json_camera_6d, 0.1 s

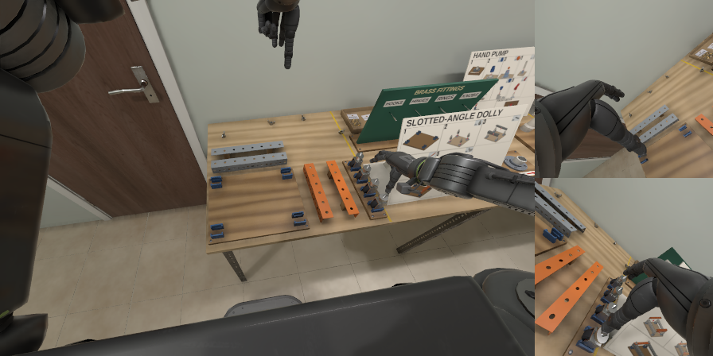R 331 -10 586, -3 44 90, -16 -89 43, 81, tips 13 -11 103, 20 89 104, 5 90 105, -8 34 56, -18 32 51. L 31 -255 406, 0 58 81, 15 80 -58, 81, tips 13 11 103, 20 -89 104, 5 -90 105, -9 -33 55, -18 -33 50. Base. Head -9 54. Camera 644, 0 -58 -81
{"right": {"position": [0.331, -0.010, 0.586], "rotation": [-0.986, 0.134, -0.098, -0.163, -0.890, 0.425], "gripper": 0.081, "thumb": [0.013, -0.011, 0.103], "index": [0.020, 0.089, 0.104], "middle": [0.005, 0.090, 0.105], "ring": [-0.008, 0.034, 0.056], "little": [-0.018, 0.032, 0.051]}, "left": {"position": [0.031, -0.255, 0.406], "rotation": [0.989, -0.122, 0.088, 0.150, 0.804, -0.575], "gripper": 0.081, "thumb": [0.013, 0.011, 0.103], "index": [0.020, -0.089, 0.104], "middle": [0.005, -0.090, 0.105], "ring": [-0.009, -0.033, 0.055], "little": [-0.018, -0.033, 0.050]}, "base": [0.000, 0.000, 0.000], "head": [-0.150, 0.950]}

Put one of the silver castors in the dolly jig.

{"right": {"position": [0.335, -0.005, 0.588], "rotation": [-0.986, 0.134, -0.098, -0.163, -0.890, 0.426], "gripper": 0.081, "thumb": [0.013, -0.008, 0.104], "index": [0.020, 0.085, 0.105], "middle": [0.005, 0.088, 0.105], "ring": [-0.008, 0.034, 0.056], "little": [-0.018, 0.032, 0.051]}, "left": {"position": [0.031, -0.255, 0.406], "rotation": [0.989, -0.123, 0.087, 0.150, 0.804, -0.575], "gripper": 0.081, "thumb": [0.013, 0.010, 0.103], "index": [0.020, -0.089, 0.104], "middle": [0.005, -0.090, 0.105], "ring": [-0.009, -0.033, 0.056], "little": [-0.017, -0.033, 0.050]}, "base": [0.000, 0.000, 0.000], "head": [-0.150, 0.949]}
